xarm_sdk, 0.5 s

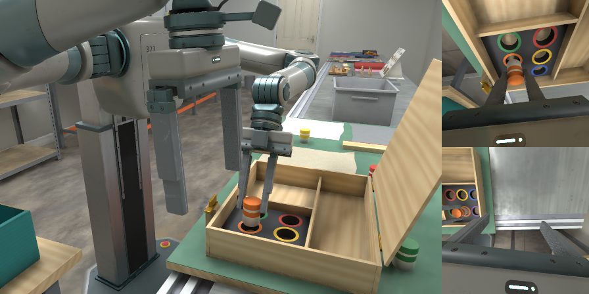R 602 -497 257, 9 0 -100, 0 -100 0, 128. L 558 -251 82, 9 -49 -87, 98 18 0, 39. Base. Camera 808 -829 447, -46 82 -35, 87 50 1
right.set_servo_cartesian([601.7, -496.8, 257.2, -179.9, -4.9, 0.2])
right.set_gripper_position(850)
left.set_servo_cartesian([557.8, -250.8, 82.1, -179.8, 29.8, 100.2])
left.set_gripper_position(258)
base.move(0.0, 0.0, 0.0)

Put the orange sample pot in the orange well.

right.set_servo_cartesian([601.6, -497.2, 257.0, -180.0, -4.9, 0.2])
left.set_servo_cartesian([557.5, -249.0, 76.3, -179.9, 29.8, 100.2])
left.set_gripper_position(234)
base.move(-0.1, 0.1, 0.0)
